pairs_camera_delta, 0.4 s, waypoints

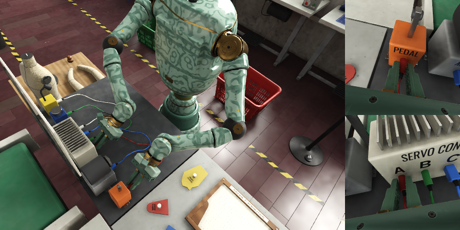R -334 132 963, -63 77 13, -68 -62 39, 13. L -165 279 869, -62 78 12, -69 -60 40, 13. Base. Camera 922, 9 -61 -79

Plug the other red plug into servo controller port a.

R: position x=-4 y=+0 z=-1 rotation rx=-0.7 ry=-0.5 rz=+0.8 grip=-13 | L: position x=-1 y=+1 z=-1 rotation rx=-0.4 ry=-0.4 rz=+0.1 grip=-13 | base forward=+1 left=+0 turn_left=+0.0
